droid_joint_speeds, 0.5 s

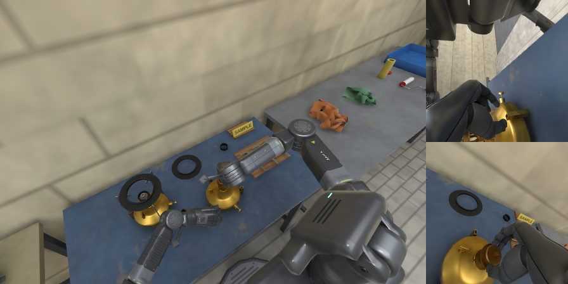R joints 91 23 -94 114 54 -101 111, 437 -55 168, 0 0 -100, 93 -37 0, 34, tips 14 21 124, 24 70 126, 6 69 125, -10 43 56, -22 42 51. L joints 46 47 -63 111 108 -55 -116, 360 43 88, 39 -59 -71, 79 61 -6, 15, tips 15 -26 125, 15 -68 125, 7 -43 74, -10 -40 66, -22 -39 60. Torso joints 361. Base. Camera 39 205 939, 59 -33 -74, -54 -84 -5

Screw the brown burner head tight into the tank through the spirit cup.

[0.05, 0.27, -0.05, 0.17, -0.09, 0.58, -0.73, 0.53, -0.002, -0.021, 0.000, 0.000, 0.020, 0.000, 0.000, 0.021, 0.001, 0.000, 0.000, 0.002, -0.001, 0.000, 0.002, -0.06, -0.18, -0.04, -0.25, -0.02, -0.04, -0.20, 0.84, 0.000, 0.000, 0.000, 0.000, 0.000, 0.000, 0.000, 0.000, 0.000, 0.000, 0.000, 0.000, 0.000, 0.000, 0.000, 0.000, 0.000, 0.000, 0.000]
